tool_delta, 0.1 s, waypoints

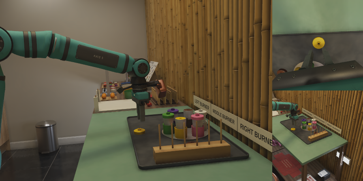R 5 293 1070, 0 100 0, -28 1 96, 31. Base. Camera 1168, -1 15 99, 100 6 0

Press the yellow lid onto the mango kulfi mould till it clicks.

R509507519499500500500 B500500500
